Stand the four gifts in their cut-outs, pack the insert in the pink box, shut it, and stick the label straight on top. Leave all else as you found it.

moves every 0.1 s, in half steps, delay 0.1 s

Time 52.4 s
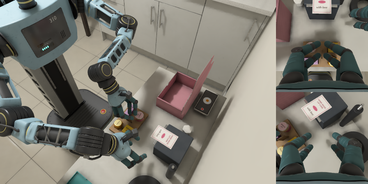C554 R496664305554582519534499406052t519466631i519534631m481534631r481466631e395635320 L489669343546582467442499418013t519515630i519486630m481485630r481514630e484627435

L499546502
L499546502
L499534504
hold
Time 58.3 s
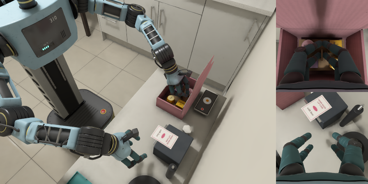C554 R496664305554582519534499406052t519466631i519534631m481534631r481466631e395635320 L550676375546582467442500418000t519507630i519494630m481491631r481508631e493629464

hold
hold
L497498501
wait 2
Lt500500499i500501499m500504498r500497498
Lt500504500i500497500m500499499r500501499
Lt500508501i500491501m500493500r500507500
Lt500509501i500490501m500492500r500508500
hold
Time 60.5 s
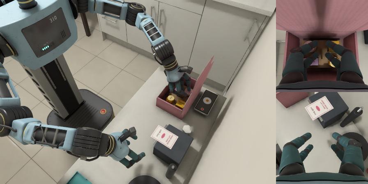C554 R492658305551582525545499411052t519466631i519534631m481534631r481466631e394632319 L548666376545582465440500420018t519517631i519483631m481483631r481517631e494626465

R460442498499468502500 L449422549500530500500
R467448498499472502500 L438440560500536500500
R472462500499478502500 L438456560500536500500
R483476500 L448470551499532502500
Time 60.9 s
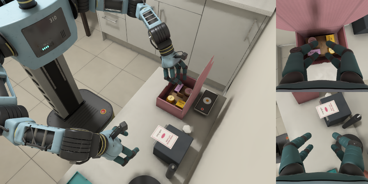C554 R487651304546583531557499418052t519466631i519534631m481534631r481466631e394628317 L540656384540582458428500431018t519517631i519483631m481483631r481517631e494623479

L460480538501524503500
L474488522501516503500
hold
hold
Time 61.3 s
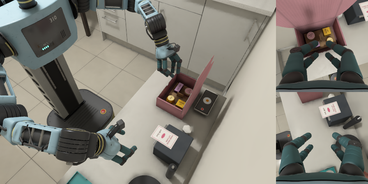C554 R486650304545583533559499420052t519466631i519534631m481534631r481466631e394627317 L535654389534582454421499439018t519517631i519483631m481483631r481517631e493622486

hold
hold
R497494501 L497494501
R497482501e501480498 L497482501e501486498
R497464501e503464499 L497464501e501472496
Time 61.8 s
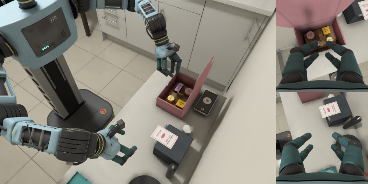C554 R486649304545583533559499420052t519466631i519534631m481534631r481466631e394627317 L535653389534582454420499440018t519517631i519483631m481483631r481517631e493621486

R497446501e504448500 L497446501e501456496
R496440500e506444502 L497440501e501450496
R497442501e504442501 L497442501e501446496
R497448501e504446501 L499448502e501450496
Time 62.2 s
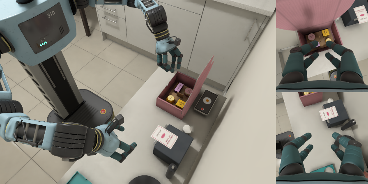C554 R486640304545583533559499420052t519466631i519534631m481534631r481466631e394618316 L535644389534582454420499440018t519517631i519483631m481483631r481517631e493613486

R497452501e504450501 L500450500e501452498
R497452501e503452503 L499452502e501454498
R497454501e503452503 L497456501e499454497
R497466503e501458503 L497466501e499460497
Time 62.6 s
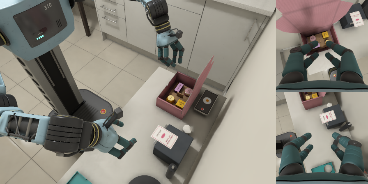C554 R486632304545583533559499419052t519466631i519534631m481534631r481466631e394610316 L535636389534582454420499440018t519517631i519483631m481483631r481517631e493605486

hold
hold
hold
hold
